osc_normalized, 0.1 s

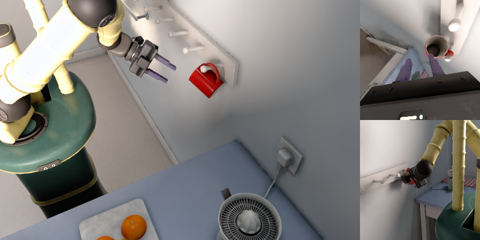R 55 479 236, 45 68 -57, 7 61 79, 44. Camera 813 167 831, -64 30 -71, 45 89 -3

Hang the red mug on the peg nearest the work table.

done
